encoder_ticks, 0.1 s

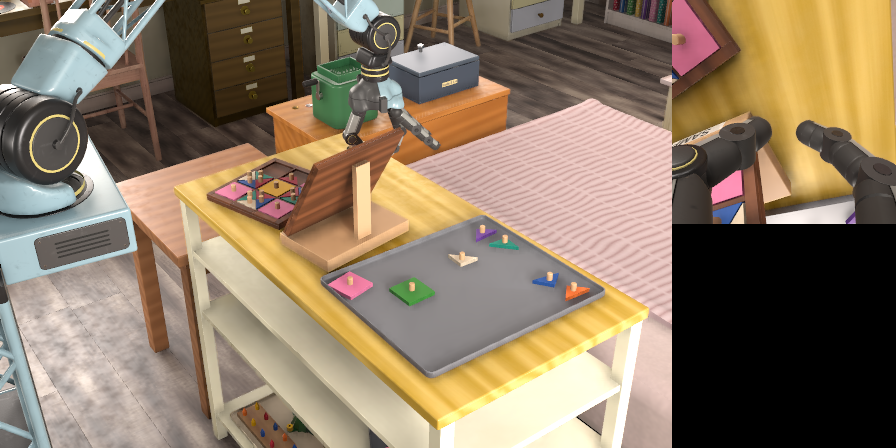R joints -28 52 -16 87 18 44 15, 772 227 113, 0 0 -100, 98 -18 0, 21, tips 0 -23 175, 30 126 156, 0 21 178, -30 126 156. Torso joints 574. Base. Camera -34 -1352 983, 35 79 -51, 90 -43 -4
1733,2639,1871,3038,2253,2547,2222,21,0,-23,175,30,126,156,0,21,178,-30,126,156,574,0,0,2048

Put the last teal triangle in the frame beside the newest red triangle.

1769,2668,1857,2988,2261,2567,2205,20,0,-23,175,30,128,154,0,21,178,-30,128,153,575,0,0,2048
